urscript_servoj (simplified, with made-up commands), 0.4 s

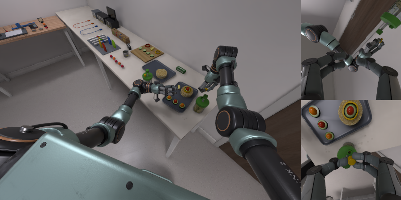R joints 61 -12 42 -6 -104 51, 672 -124 163, -1 -1 -100, 74 -68 0, 7, tips 0 -13 129, 12 11 130, -12 11 131. L joints 28 2 58 107 -92 -153, 564 32 222, 0 -97 25, 87 -13 -48, 22, tips 0 20 130, 12 -19 131, -12 -19 130. Torso joints 731. Base. Head 20 53. Camera 125 26 684, 56 21 -80, 34 -94 0
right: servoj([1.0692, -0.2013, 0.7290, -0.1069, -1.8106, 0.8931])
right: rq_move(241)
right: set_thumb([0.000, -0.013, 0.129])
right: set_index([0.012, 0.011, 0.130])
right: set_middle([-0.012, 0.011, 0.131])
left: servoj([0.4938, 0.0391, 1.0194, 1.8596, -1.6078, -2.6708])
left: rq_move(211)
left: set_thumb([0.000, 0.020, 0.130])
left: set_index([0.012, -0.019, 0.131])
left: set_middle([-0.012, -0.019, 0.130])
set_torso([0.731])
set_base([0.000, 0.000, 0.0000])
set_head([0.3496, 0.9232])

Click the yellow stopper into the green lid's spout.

right: servoj([1.0637, -0.1991, 0.7393, -0.1067, -1.8153, 0.8905])
right: rq_move(255)
right: set_thumb([0.000, -0.010, 0.127])
right: set_index([0.012, 0.007, 0.129])
right: set_middle([-0.012, 0.007, 0.129])
set_base([0.000, 0.000, 0.0001])
set_head([0.3508, 0.9231])
